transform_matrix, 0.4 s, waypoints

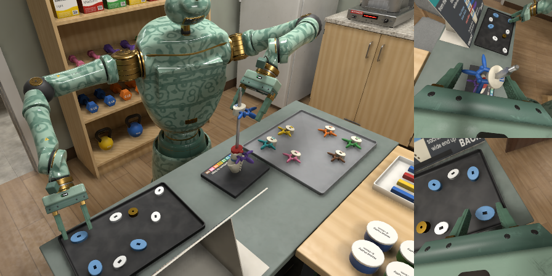R 610 -521 786, 68 9 -73, 13 -99 0, 56. L 575 29 1021, 26 -63 -73, -93 -37 -1, 86. Base. Camera 1271 -403 1503, -75 32 -58, 40 92 -1
right matrix: 0.721 0.132 0.680 0.610 0.099 -0.991 0.087 -0.521 0.685 0.005 -0.728 0.786; gripper: 0.056
left matrix: 0.266 -0.928 0.262 0.575 -0.680 -0.373 -0.631 0.029 0.684 -0.010 -0.730 1.021; gripper: 0.086
base: 0.000 0.000 0.000

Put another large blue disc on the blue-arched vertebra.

right matrix: 0.723 0.133 0.678 0.613 0.101 -0.991 0.087 -0.521 0.684 0.005 -0.730 0.770; gripper: 0.038
left matrix: 0.267 -0.928 0.260 0.576 -0.681 -0.373 -0.631 0.028 0.682 -0.009 -0.731 0.916; gripper: 0.076
